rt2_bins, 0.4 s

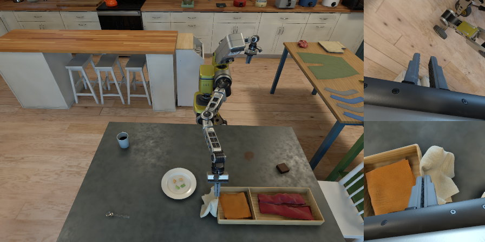R -13 -890 121, 3 -56 -83, -100 -5 0, 2. L 326 368 263, -12 -16 -98, -84 -51 19, 18. Base. Camera -158 -1488 1210, -5 73 -68, 100 6 -1

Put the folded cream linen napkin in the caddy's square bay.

0 154 129 114 130 129 128 255 128 128 128 128 128 128 214 128 128 128
